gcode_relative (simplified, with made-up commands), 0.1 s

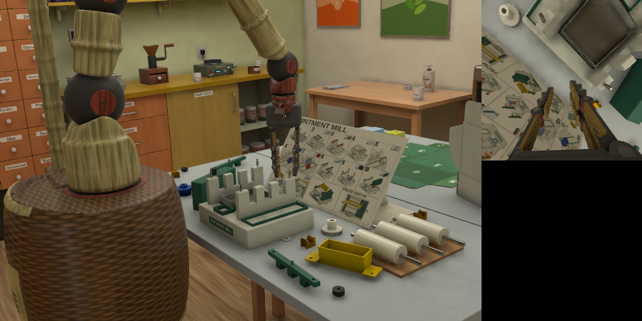R 531 28 823, 0 0 -100, -79 62 0, 34. Base. Camera -219 -1152 1254, 44 85 -28, 88 -47 -6

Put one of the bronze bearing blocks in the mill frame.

G91 G1 X0.4 Y9.0 Z-3.3 A-0.1 B0.0 C-4.2 S34.0
